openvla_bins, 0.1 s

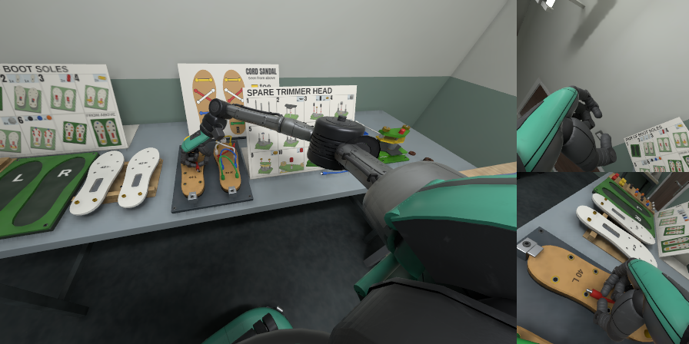R -215 -18 609, -5 76 65, -98 11 -19, 0, tips 18 37 106, 19 55 109, 6 43 74, -10 40 66, -21 39 60. L -405 -226 7, -42 0 91, 28 95 14, 15, tips 17 -25 107, 17 -68 108, 7 -43 75, -10 -40 66, -21 -39 60. Base. Head -30 38. Camera 454, 6 -71 -70

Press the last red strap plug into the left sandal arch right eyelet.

128 128 128 128 128 128 0 128 130 127 128 126 127 128 128 127 128 128 127 128 128 127 128 128 128 128 128 128 41 128 128 128 128 128 128 128 128 128 128 128 128 128 128 128 128 128 128 128 128
